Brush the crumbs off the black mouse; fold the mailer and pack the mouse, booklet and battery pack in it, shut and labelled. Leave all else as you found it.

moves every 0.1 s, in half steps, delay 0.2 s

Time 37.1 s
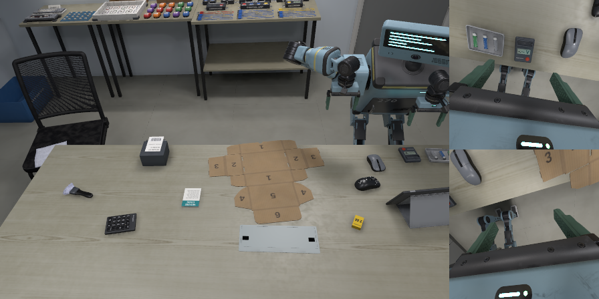C541 R621736581500600500401500511110e574693642 L703741551500600500401500511110e780698553

hold
R500494500 L500494500e499512494
R501480502e499484503 L500480500e493522486
R501462502e499468503 L500462500498500501500e488520486
R500452500e502456504 L500450500e484508490
R500448500e505452504 L501448502e484500495
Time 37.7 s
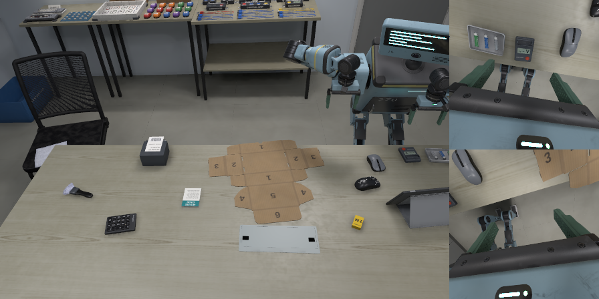C541 R621733582500600500401500511110e574692642 L703737551500600500401500511110e779701552

R500456500e504458503 L500458500e486494498
R499464498e502462504 L499464498e488492499
R499472498e501464502 L499472498e488494499
R499484498e498472501 L499484498502500499500e490502498
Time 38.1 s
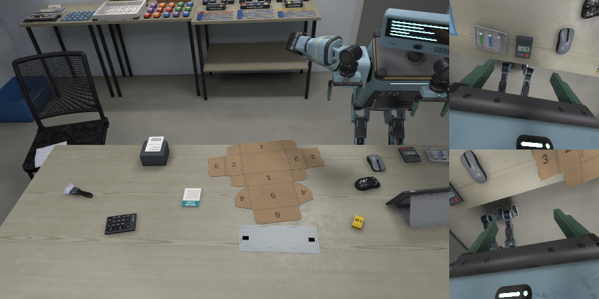C541 R621722582500600500401500511110e575682643 L703727552500600499401500512110e776701550

Re497488499 Le495508498
L500502500
hold
hold
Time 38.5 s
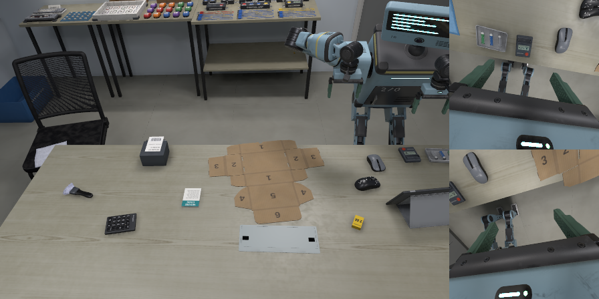C541 R621720581500600500401500511110e575676643 L703724551500600501401500512110e774701550

L503498496482496491500e502462508
L504498491464492483500e494422519
L504496491457490477500e489410526
L504496491459492476500e481410532
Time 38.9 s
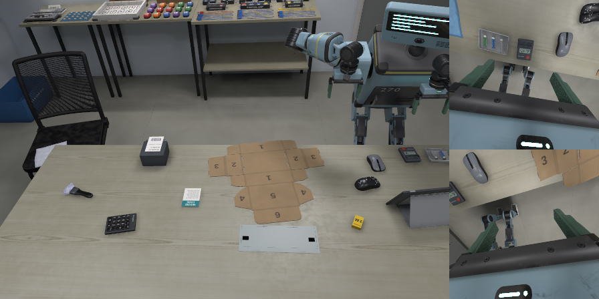C541 R621719581500600500401500511110e575677643 L703724550504600492401505509110e774699550

L506496490459492476500e475412538
L507494492460492480500e470432533
L504496495476494488500e479464520
L501498497
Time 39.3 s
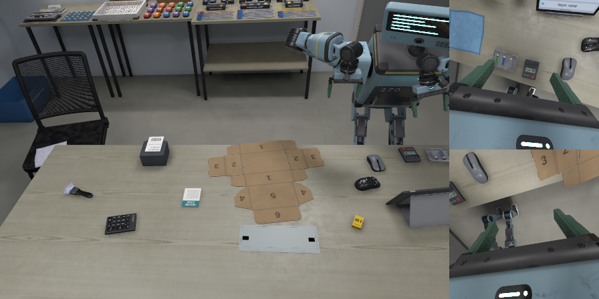C541 R621719581500600500401500511110e575677643 L705724548522590462403523498110e770679557

R502500499
hold
hold
R498500501
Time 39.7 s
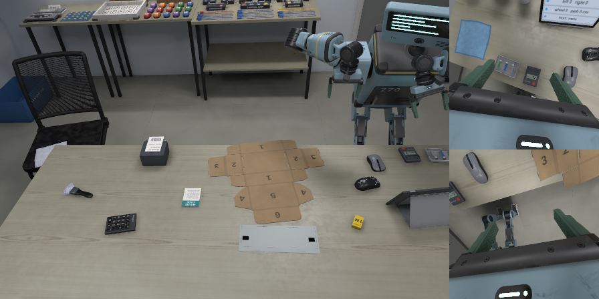C541 R621719581500600500401500511110e575677643 L705723548526586456404526494110e767675560

R496500500500502500500
R490500498498506501500
R483500498497508499500
R479500498496510500500e495508516
R474500498496514500500e497506520
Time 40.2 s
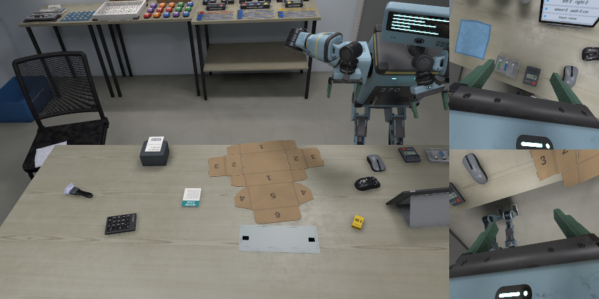C541 R620719581500600499401500513110e575677643 L705723548526586456404526494110e767675560

R470500498496516500500e495510521
R465502498496518500500e492518520
R461504498496520500500e490520521
R458506497495522498500e489526522
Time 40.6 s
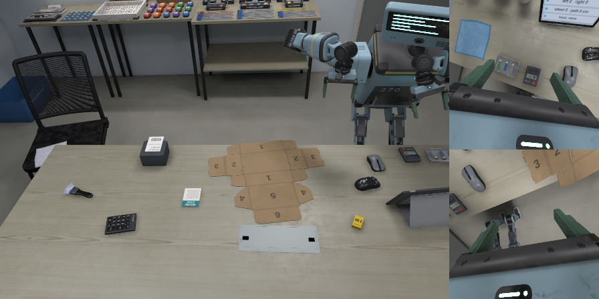C541 R614719581500600496403501523110e573680647 L705723548526586456404526494110e767675560

R456506498493524499500e490526523
R454510499493524499500e490530521
R454512499495524498500e490532519
R453516497496526497500e490532516
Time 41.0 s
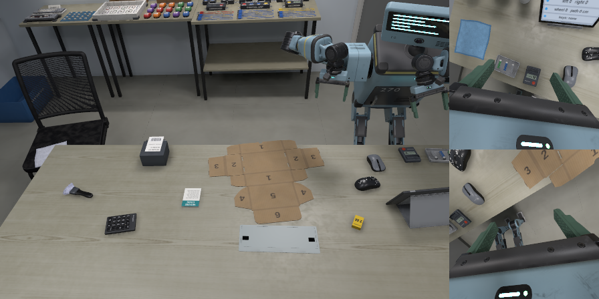C541 R605720581500600492408503538110e571685652 L705723548526586456404526494110e767675560

R455518496496526497500e489536514
R457522495496526497500e488544511
R458524492496524497500e489542505
R461528489496524497500e490542503
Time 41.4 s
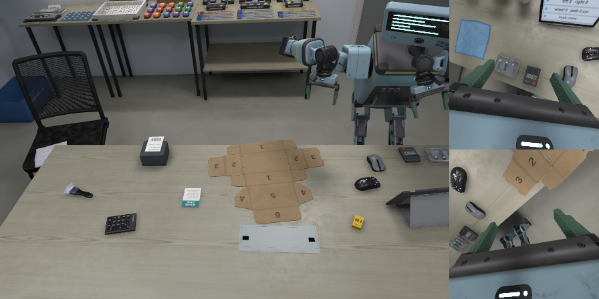C541 R595724580500599488417507555110e569693655 L705723548526586456404526494110e767675560

R466530486496524497500e491544496
R472530485499522498500e491544491
R475530482499520498500e493542481
R477532478500520500500e493540481
